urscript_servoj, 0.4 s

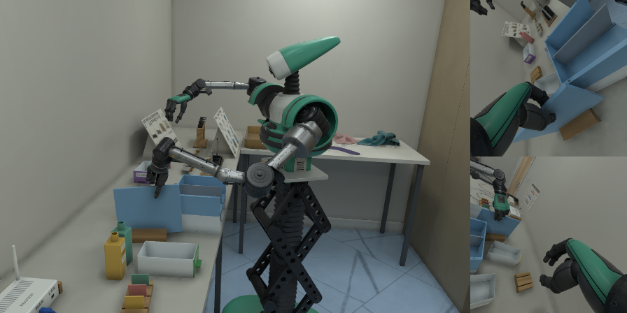R joints 60 105 -54 119 122 -38 -28, 433 -340 367, 29 18 -94, 78 52 35, 25, tips 14 27 124, 23 67 125, 6 67 125, -10 40 66, -21 39 60. L joints 51 24 -40 79 72 -82 -71, 544 82 175, 26 3 -97, 15 99 7, 4, tips 15 -37 125, 24 -56 125, 7 -56 126, -10 -41 58, -21 -41 52. Torso joints 385. Base. Camera 627 1395 719, -26 -92 -29, -96 26 4
servoj([1.0541, 1.8260, -0.9456, 2.0768, 2.1332, -0.6594, -0.4902]) # right
rq_move(188) # right
set_thumb([0.014, 0.027, 0.124]) # right
set_index([0.023, 0.067, 0.125]) # right
set_middle([0.006, 0.067, 0.125]) # right
set_ring([-0.010, 0.040, 0.066]) # right
set_little([-0.021, 0.039, 0.060]) # right
servoj([0.8876, 0.4274, -0.7056, 1.3744, 1.2627, -1.4243, -1.2350]) # left
rq_move(244) # left
set_thumb([0.015, -0.037, 0.125]) # left
set_index([0.024, -0.056, 0.125]) # left
set_middle([0.007, -0.056, 0.126]) # left
set_ring([-0.010, -0.041, 0.058]) # left
set_little([-0.021, -0.041, 0.052]) # left
set_torso([0.385])
set_base([0.000, 0.000, 0.0000])

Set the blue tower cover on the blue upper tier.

servoj([1.0543, 1.8261, -0.9465, 2.0761, 2.1344, -0.6592, -0.4918]) # right
set_thumb([0.015, 0.027, 0.124]) # right
set_ring([-0.010, 0.040, 0.065]) # right
servoj([0.9939, 0.4190, -0.7012, 1.4005, 1.2790, -1.5417, -1.1822]) # left
rq_move(255) # left
set_thumb([0.017, -0.056, 0.118]) # left
set_index([0.022, -0.048, 0.122]) # left
set_middle([0.005, -0.047, 0.122]) # left
set_ring([-0.011, -0.042, 0.056]) # left
